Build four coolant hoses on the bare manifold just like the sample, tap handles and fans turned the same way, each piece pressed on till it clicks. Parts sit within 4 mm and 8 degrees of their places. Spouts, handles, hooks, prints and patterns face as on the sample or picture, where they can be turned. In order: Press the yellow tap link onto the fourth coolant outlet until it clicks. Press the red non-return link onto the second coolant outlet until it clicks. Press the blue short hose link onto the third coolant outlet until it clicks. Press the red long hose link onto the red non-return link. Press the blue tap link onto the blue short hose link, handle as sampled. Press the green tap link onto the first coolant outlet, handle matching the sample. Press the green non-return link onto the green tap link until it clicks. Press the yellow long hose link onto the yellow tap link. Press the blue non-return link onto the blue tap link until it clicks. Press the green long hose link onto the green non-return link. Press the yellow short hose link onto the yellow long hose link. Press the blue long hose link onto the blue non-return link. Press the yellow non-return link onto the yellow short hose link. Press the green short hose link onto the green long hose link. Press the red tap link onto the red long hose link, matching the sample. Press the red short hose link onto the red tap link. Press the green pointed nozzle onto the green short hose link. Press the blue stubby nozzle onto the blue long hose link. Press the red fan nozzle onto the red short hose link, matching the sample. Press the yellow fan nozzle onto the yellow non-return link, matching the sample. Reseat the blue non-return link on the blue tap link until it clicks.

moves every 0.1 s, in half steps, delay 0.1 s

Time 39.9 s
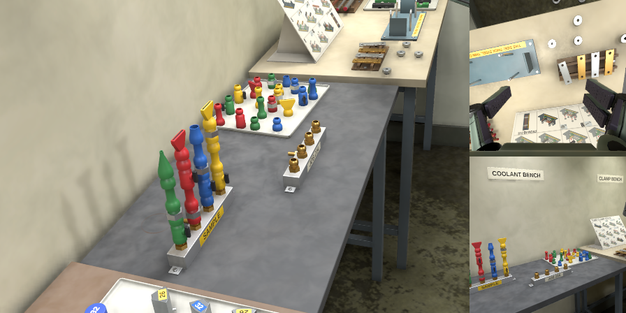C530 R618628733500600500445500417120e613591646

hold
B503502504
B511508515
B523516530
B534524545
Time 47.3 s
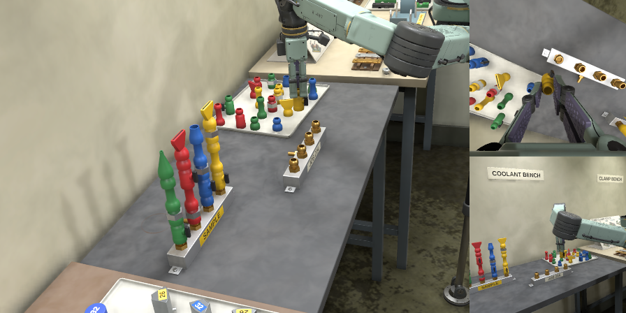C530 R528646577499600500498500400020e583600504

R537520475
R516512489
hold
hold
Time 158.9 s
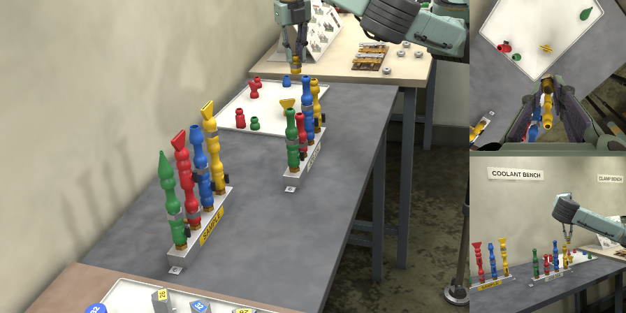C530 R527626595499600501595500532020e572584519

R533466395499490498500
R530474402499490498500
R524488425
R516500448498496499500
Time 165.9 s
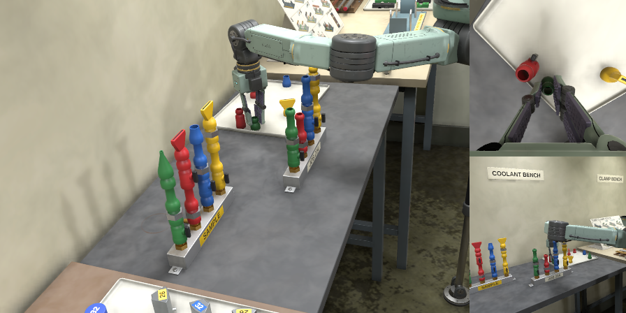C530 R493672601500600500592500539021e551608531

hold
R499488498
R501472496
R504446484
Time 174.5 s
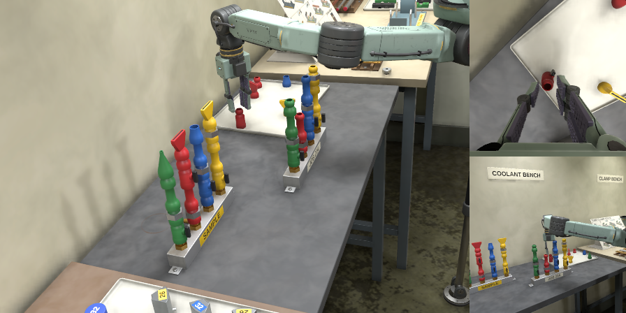C530 R483664606500600500588500547032e546605541

R500512500
hold
hold
hold
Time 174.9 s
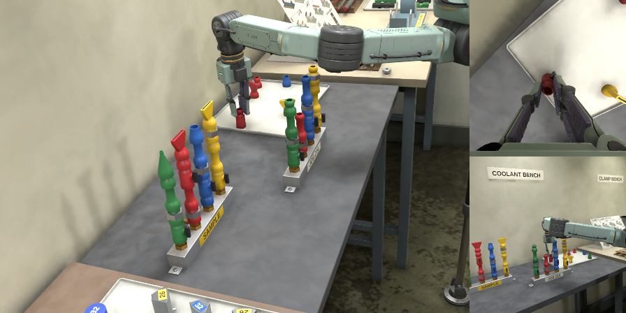C530 R483666606500600500588500547021e546605541

hold
R501488498500502500500
R504472493500504500500
R512446482500514500500
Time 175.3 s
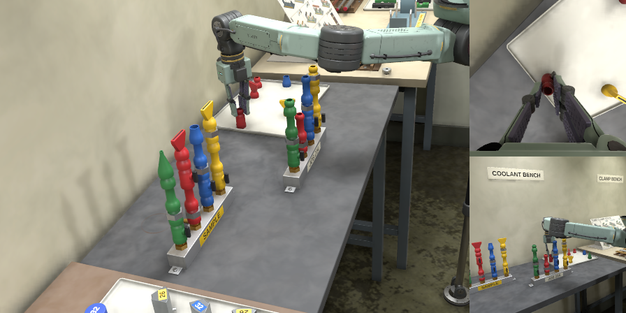C530 R483665605500600500589500546020e547604541

R520426467500528500500
R530420450500542500500
R538426437500552500500
R544434427499562498500
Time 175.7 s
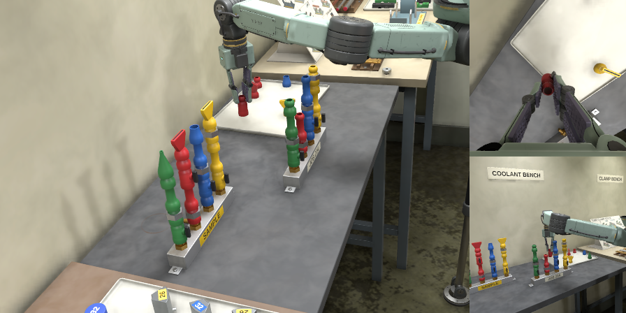C530 R488650598499600500597501525020e554597532

R545442425499564498500
R547450422499566498500
R547456424499566498500
R549460422499568498500
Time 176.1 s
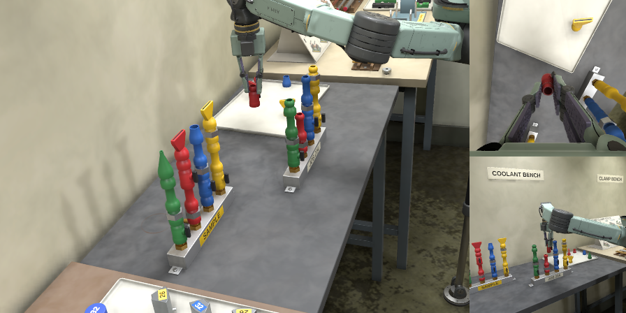C530 R498639582499600500598501479020e564595520

R548464420499568498500
R548468420499568498500e564488453
R548470420499568498500e567486456
R549472422499568498500e570484460
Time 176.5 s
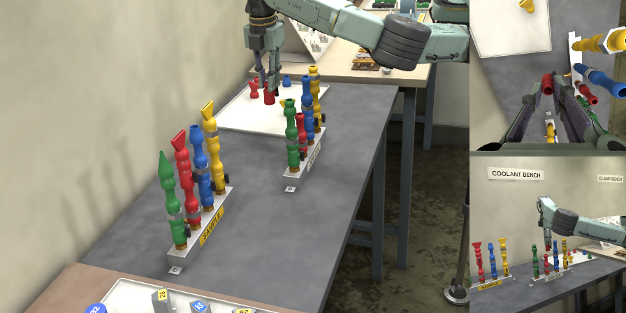C530 R508631565500600500576500435020e577594509

R549476422499568498500e570488461
R547482422500566500500e567496464
R544488427500562500500e568492470
R534498445499548498500e554494478
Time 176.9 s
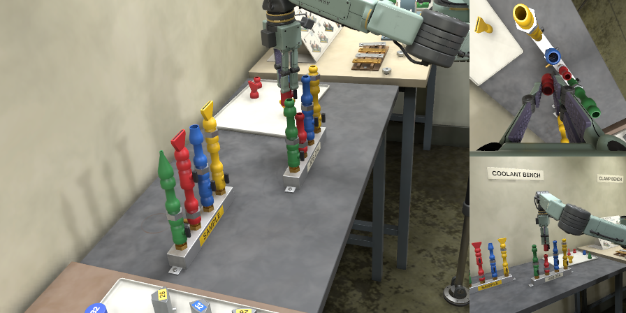C530 R518626549499600501538501407020e592592502

R521504465499530498500e530502487
R510508483499516498500
hold
hold
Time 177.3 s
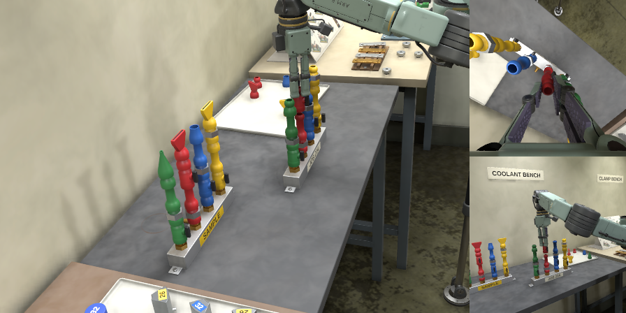C530 R522627542501600501519500402020e596593500

hold
R498508501499500502500
R498514501
R501522502
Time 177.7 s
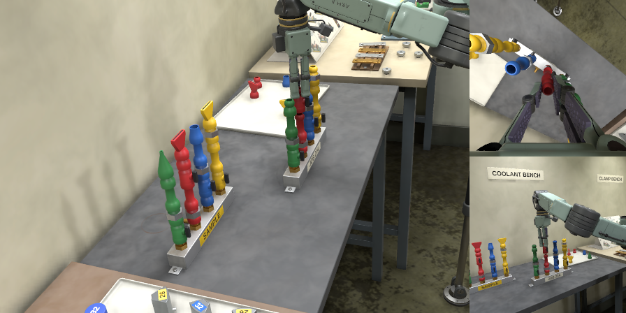C530 R521628542500600500519500402020e597594500

R501524502500502500500
R500528500
R500526500
R500524500
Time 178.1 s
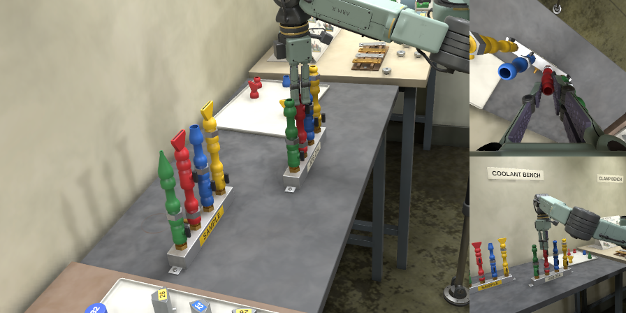C530 R521632543499600500518500402020e597596499

R500532500
R498536501
R498538499
hold
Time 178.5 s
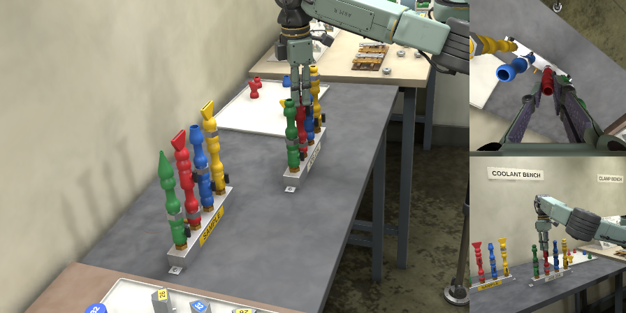C530 R522633543498600500518500402021e597596498

hold
hold
R498520501
R498508501
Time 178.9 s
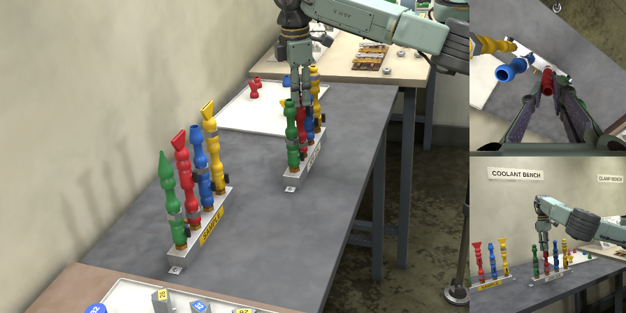C530 R522633543499600499518499402020e597596499

R498502501
R500496500
hold
hold
R500496500500500500512
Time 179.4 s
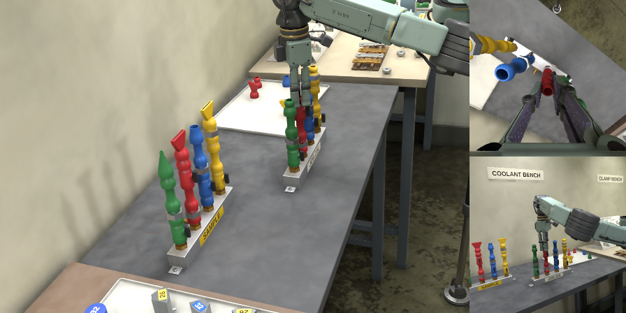C530 R521633543500600500518500402020e597596499

hold
hold
hold
hold
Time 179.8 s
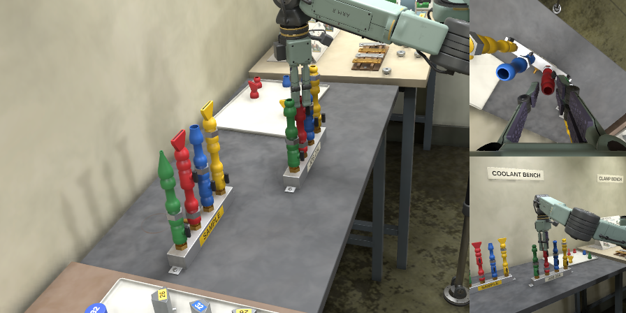C530 R521633543500600500518500402032e597596499

hold
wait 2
R500486500
R499470504
R497450519500498500500
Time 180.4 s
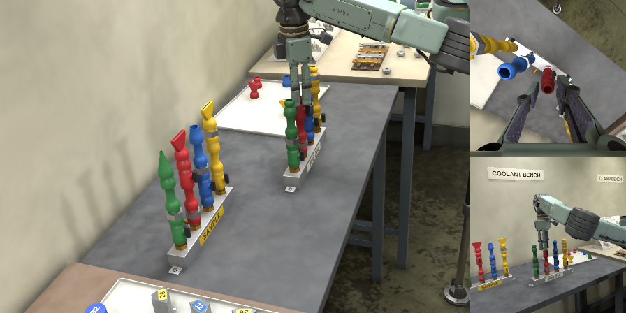C530 R521630543500600500518500402032e596594499

R492438540
R487444570500498500500
R483466594500496500500e451460541
R480486612e443464547
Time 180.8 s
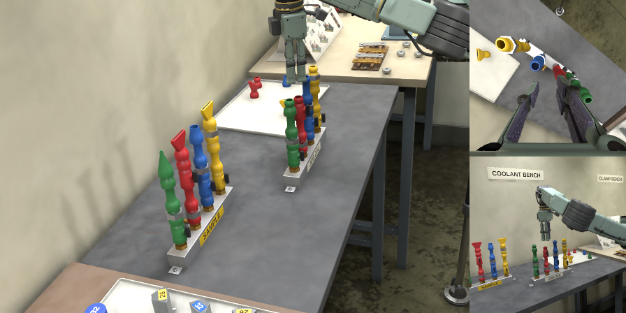C530 R519619556500600500520500402032e589587506

R480500614500496500500
R478510614500496500500
R479516616502494499500
R479520616
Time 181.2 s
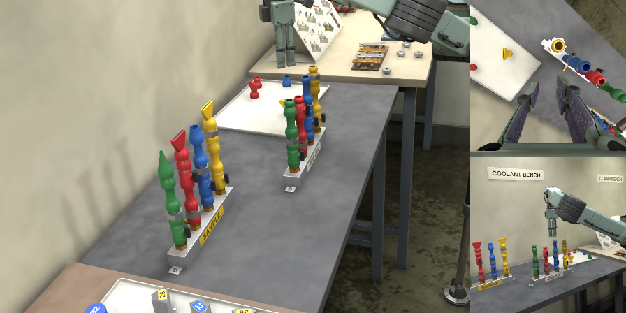C530 R515620580500600499523499403032e575582517

R480524612501496502500e431508559
R480526612501496502500e428522562
R480530612502496501500
R480532612502496501500
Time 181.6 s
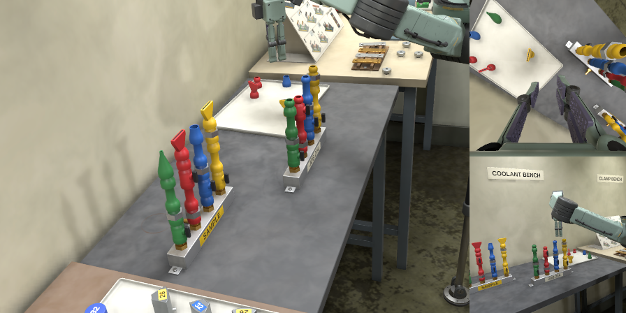C530 R511626603500600499526500403032e560584531

R480532612501496502500
R480534612501496502500
R480536612500496500500
R479538610502496499500
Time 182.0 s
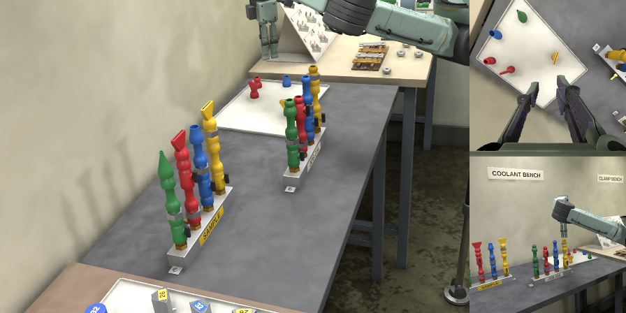C530 R507633627500600499529499404032e549586550

R480540607502496501500
R480544607502496501500
R480544605501496502500
R479548608501496502500
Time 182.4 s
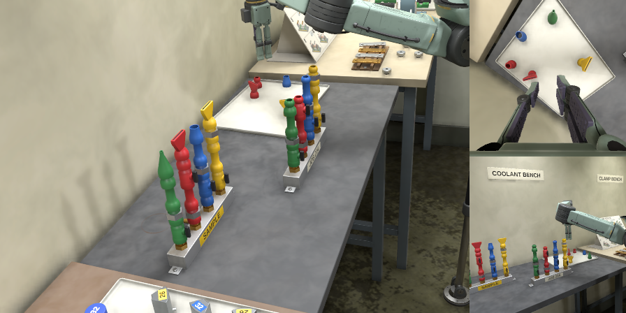C530 R503641649500600499532499405032e542591569

R480550605501496502500
R482556597502496501500
R483558588502496501500
R486552562
